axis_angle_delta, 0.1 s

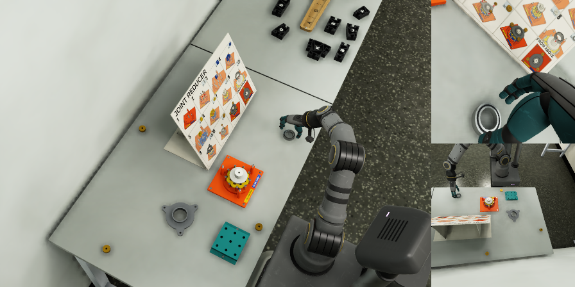R 313 -414 35, 0 0 -100, 98 -17 0, 58, tips 12 4 105, 17 74 105, 4 75 105. Base. Camera 178 617 1598, 20 -47 -86, -89 -46 4

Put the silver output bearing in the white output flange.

position: 0.0 0.0 -1.2; gripper: 5.8; thumb: 0.0 0.0 0.0; index: 0.0 0.0 0.0; middle: 0.0 0.0 0.0
base: 0.0 0.0 0.0
